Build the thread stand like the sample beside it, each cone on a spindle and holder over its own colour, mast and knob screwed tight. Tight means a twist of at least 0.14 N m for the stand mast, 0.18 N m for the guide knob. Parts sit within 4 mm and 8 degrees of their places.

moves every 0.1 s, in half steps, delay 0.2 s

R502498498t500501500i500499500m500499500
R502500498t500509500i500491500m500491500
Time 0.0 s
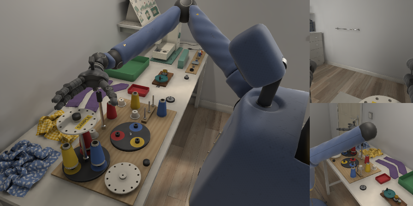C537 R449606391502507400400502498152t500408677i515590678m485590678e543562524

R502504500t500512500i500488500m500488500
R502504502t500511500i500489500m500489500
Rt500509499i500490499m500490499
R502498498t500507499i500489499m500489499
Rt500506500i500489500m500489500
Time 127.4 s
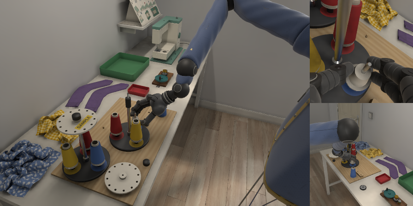C537 R485670449424565503482475595025t500475677i515519678m485526679e593547527

Rt500493500m500505500
Rt500496500
hold
hold
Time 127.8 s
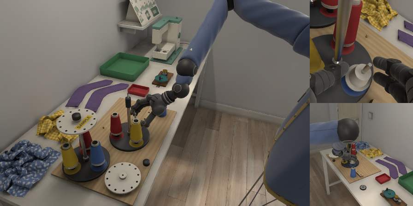C537 R485671448424565503482475595045t500465677i515532678m485534678e593547527

hold
R508484498
R518472498t500496500i500505501m500504500
R527462502t500494500i500507501m500506500
R537462508498502500500t500494500i500507500e539472516
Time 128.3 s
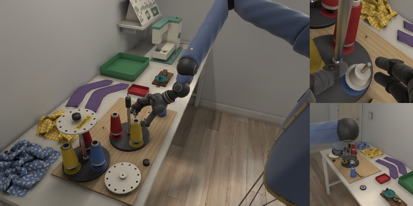C537 R486669449424565503482475595047t500464677i515533678m485534678e594546527

R556458522496504499500e566470528
R576454534494504499500e595472540
R591456541492506500500e617478547
R600460543490510500500
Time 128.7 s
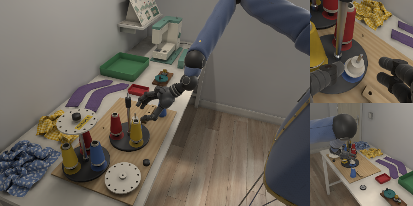C537 R495661452424565503484477596059t500458676i515540678m485540678e602540530

R604474542485512499500
R602486542481514498500e648522546
R598506549481516498500e653540543
R587524558483514498500e656558536
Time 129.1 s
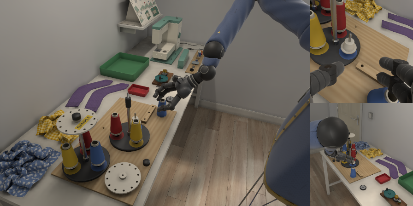C537 R519654462425566502492488599060t500458676i515541678m485540678e635538542

R568538562485512499500e646568528
R547542561490508500500
R520536545494504499500e582564510
R502526526e551558507
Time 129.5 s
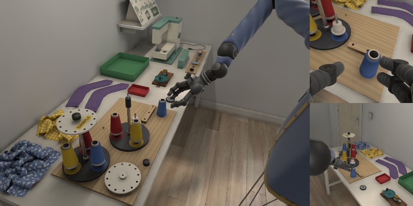C537 R533660473425566502500498600060t500458676i515541678m485540678e658547547

R490514510500502500500e524546505
R488506503e513532503
R493502497
hold
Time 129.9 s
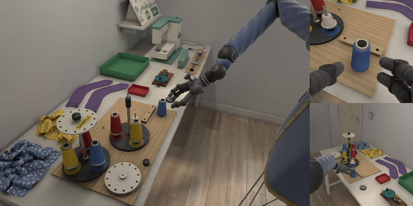C537 R533666479425567502502499600060t500458676i515541678m485540678e669559549

hold
hold
R487502497e502520502
R474508496e490534502
R464514496498500500500e478534503
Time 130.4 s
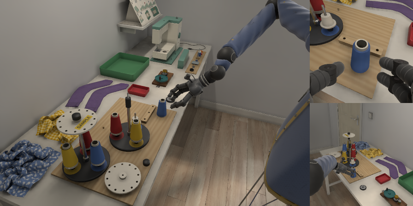C537 R533666479425566502502499600060t500458676i515541678m485540678e668561549

R462514494e467518501
R460512497
R464516496t500504500i500496500m500495500
R475510498t500512500i500488500m500488500
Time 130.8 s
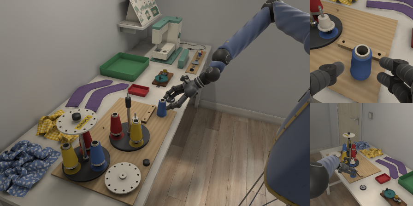C537 R526668479425566501502500600060t500458676i515541678m485540678e663564549

R485506497m500488500
Rt500512500i500488500m500488500
R498498498t500505500i500495500m500499500
Rt500499500i500496500
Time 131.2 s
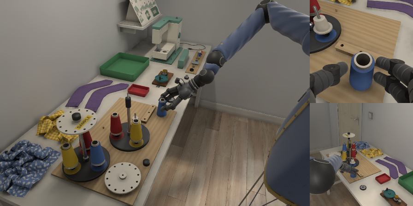C537 R520671479425566501502500600040t500468677i515531678m485530678e656566549

Rt500503499i500499500m500496499
Rt500507498i500496499m500492498
Rt500512496i500494498m500489497
hold
Rt500511497
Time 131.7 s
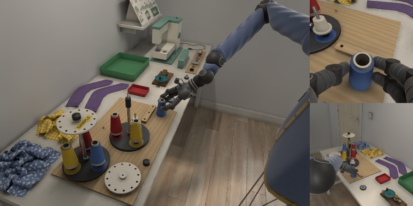C537 R520671479425566501502500600038t500469677i515528678m485530679e656566549

R500494498
R499482496i500494498
R492464492500498500500
R476444477500494500500
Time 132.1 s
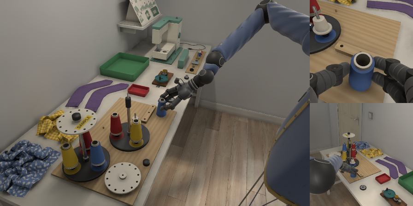C537 R520671479425566501502500600036t500470676i515527678m485529678e656566549

R458430460500490500500e455448492
R442420444502486500500e433434487
R431416434502484498500e424432483
R426420429500484498500e419440478
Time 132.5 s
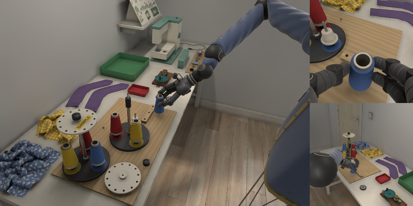C537 R514660473425566497497501600036t500470676i515527677m485529678e647555547

R422428430500484500500e416442472
R418444430500486500500e408456468
R420460436500490500500
R435484451500492500500
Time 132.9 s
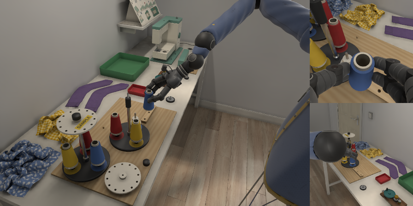C537 R500646461426567490487500599036t500470676i515527677m485529678e633545543

R458504471
R480512486
R496512493
R502508498
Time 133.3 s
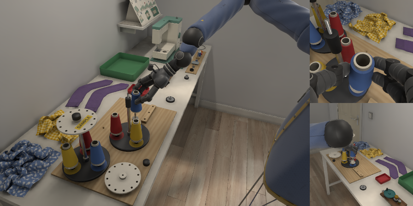C537 R486642451427567486481500598036t500470676i515527677m485529678e618542538

hold
hold
hold
R501512496502500500500
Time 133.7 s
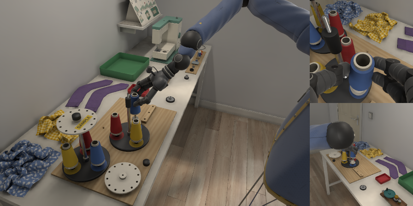C537 R486644450427567485481500598036t500470676i515527677m485529678e617544538

R501530496
R501546496502500498500
R501554496e488536503
R501550496e490534502
R501542496
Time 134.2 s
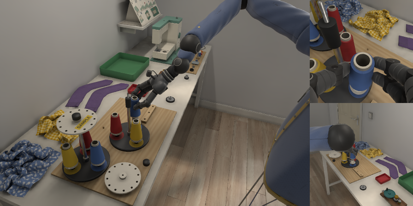C537 R486652450428568486481500598036t500470676i515527677m485529678e614549538

R501528496
R502516498t500508498i500496499m500492498
R502506498t500503500i500498500m500497500
Rt500499500i500501500m500501500
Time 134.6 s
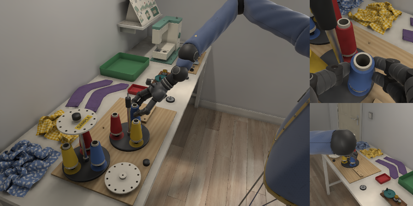C537 R486659450428568486481500598036t500470676i515527677m485529678e613553538

Rt500498500i500502500m500502500
R500498498t500497500i500504500m500503500
Rt500496500i500504500m500504500
Rt500492500i500509500m500509500
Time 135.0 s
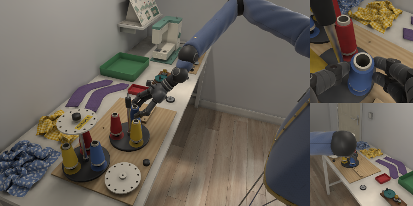C537 R486661450428568486481500598041t500467677i515529678m485531679e613554538

Ri500508500m500507499
Ri500507500
hold
Rm500501500
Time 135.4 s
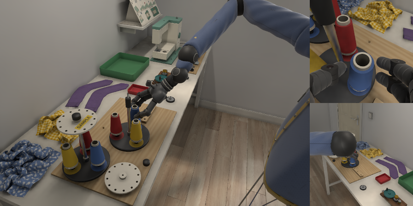C537 R486661450428568486481500598055t500460677i515537678m485538678e613554538

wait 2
R514490499
R527482502t500496500i500504500m500504500
R534476505502500498500t500487500i500512500m500512500
R527472502503500493500t500479500i500520500m500520500
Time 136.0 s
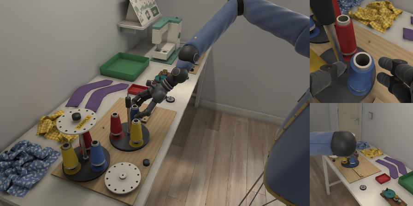C537 R487660450428568486481500598057t500459677i515539678m485540678e615553539

R509452494503502485500t500477500i500523500m500523500e483430481
R489430486504502474500e451396458
R470414476508504463500e421380434
R462406468508508453500e402380414
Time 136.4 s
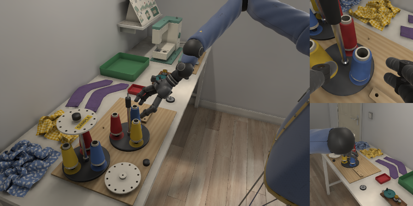C537 R491652451432572487482500598100t500438677i515560678m485560678e613540535

R459404464509510449500m500501500e391378392
R460408462510510444500
R462416459510508444500
R462422458508508445500
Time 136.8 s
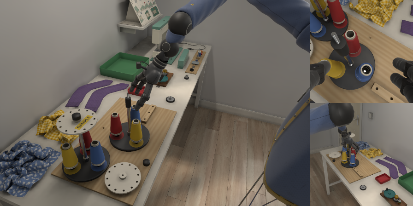C537 R485635445458590494486500599110t500433677i515565678m485565678e593516515

R468434460507508449500
R478452466505508460500
R486472476504504474500
hold
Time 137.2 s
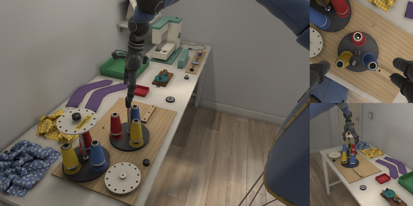C537 R479622439489599499491500600110t500433677i515565678m485566678e577506496

hold
hold
hold
R489506486t500493500i500507500m500507500
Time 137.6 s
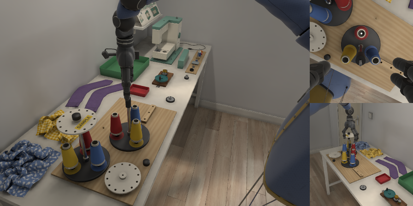C537 R478618436500600500493500600110t500433677i515565678m485566678e571503487

R473518473t500484500i500516500m500516500
R458534452500500498500t500477500i500523500m500522500
R448546434t500484501i500515501m500514501
R454554414t500492500i500509500m500510500
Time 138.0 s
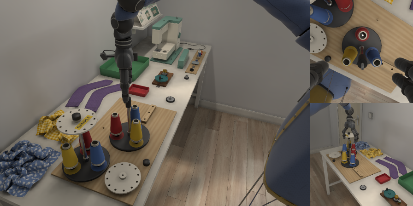C537 R474621433500600500493500600131t500423677i515575678m485576679e565506482

R465556401t500496499i500504500m500504500
R488556394
R504558394t500498499
R519564397
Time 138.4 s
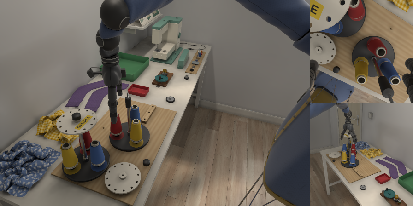C537 R465633415501600500493500600152t500409677i515590678m485590678e552515470

R527568402
R530572407
R531576413
R529582421
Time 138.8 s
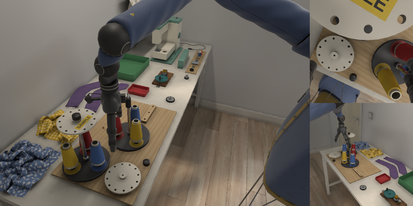C537 R469647395501600500493500600152t500408677i515591678m485590678e544524461

R527584430498498500500
R519572448
R511556467
R505536485
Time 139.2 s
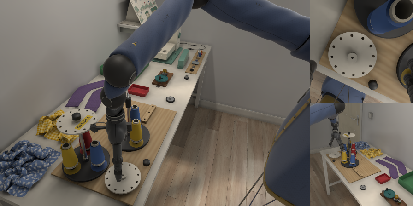C537 R475664379501600500492500600152t500408677i515591678m485590678e538536455

R503522495
hold
R502500500
hold
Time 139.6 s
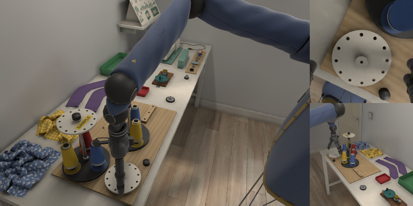C537 R475671376501600500492500600152t500408677i515591678m485590678e536539453

hold
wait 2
R502498502
hold
hold
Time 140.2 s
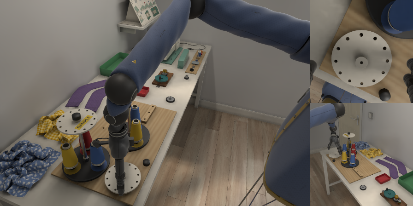C537 R475672376501600500492500600152t500408677i515591678m485590678e536540454

hold
R502514500
R502530500500502502500
R502544500e492524494
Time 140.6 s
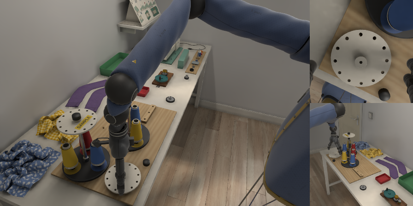C537 R475672377501600500492500600152t500408677i515591678m485590678e536540454

R502546498t500504500i500495500m500496500e492526494
R502538498t500512500i500488500m500488500e492528494
R503524497t500512500e496522499
R504510499t500510499i500490499m500490499e498512500
